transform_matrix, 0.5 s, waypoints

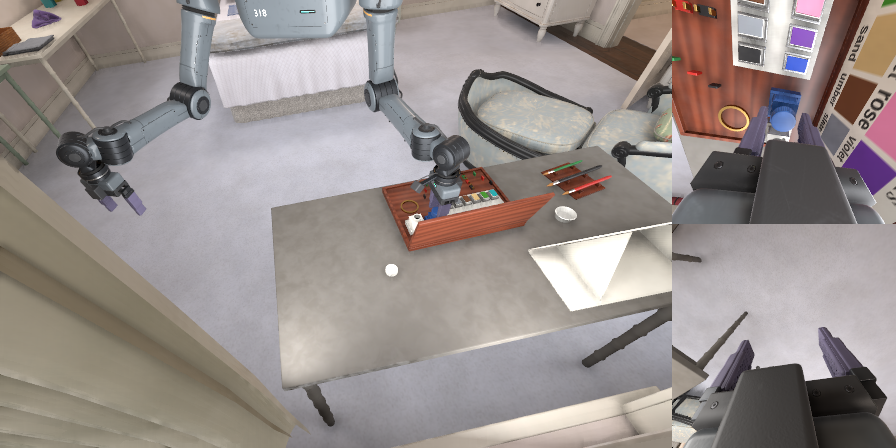R 519 -439 167, 0 0 -100, 0 -100 0, 94. L 308 461 78, 0 0 -100, 91 42 0, 45. Base. Camera 992 375 789, -62 -22 -75, -23 97 -9
right matrix: 1.000 0.000 0.000 0.519 0.000 -1.000 0.000 -0.439 0.000 0.000 -1.000 0.167; gripper: 0.094
left matrix: -0.422 0.906 0.000 0.308 0.906 0.422 -0.002 0.461 -0.001 -0.001 -1.000 0.078; gripper: 0.045
base: 0.000 0.000 0.000

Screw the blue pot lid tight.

left matrix: -0.422 0.906 -0.002 0.308 0.906 0.422 0.002 0.461 0.003 -0.001 -1.000 0.079; gripper: 0.007
